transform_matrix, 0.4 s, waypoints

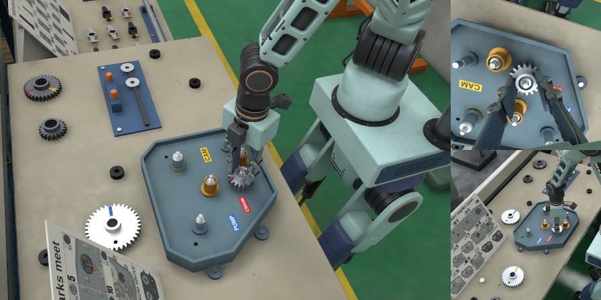R 319 22 77, 0 0 -100, -50 87 0, 33. Base. Camera 605 551 828, -27 -60 -75, -94 34 7
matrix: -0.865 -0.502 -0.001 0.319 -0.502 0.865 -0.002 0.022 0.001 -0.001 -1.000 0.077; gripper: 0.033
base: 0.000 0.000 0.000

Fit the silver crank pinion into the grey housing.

matrix: -0.865 -0.501 -0.001 0.319 -0.501 0.865 -0.001 0.021 0.002 0.000 -1.000 0.075; gripper: 0.020
